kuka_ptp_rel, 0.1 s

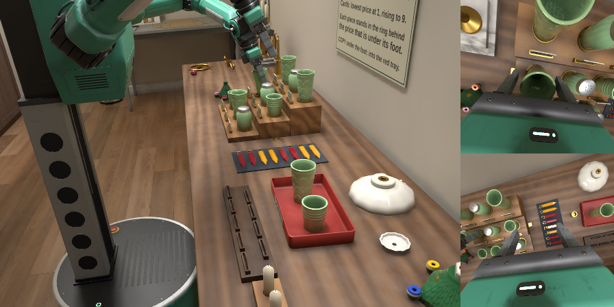R joints 130 38 -119 122 89 -69 86, 546 -151 1075, 43 -3 -90, -9 -100 -1, 80. L joints 93 47 -105 112 -109 67 -110, 594 197 890, 31 -6 -95, -2 -100 5, 77. Torso joints 602. Base. Camera 295 -1222 1313, 10 89 -46, 99 -14 -6

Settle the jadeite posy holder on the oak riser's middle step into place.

L: GRIP(46.2)
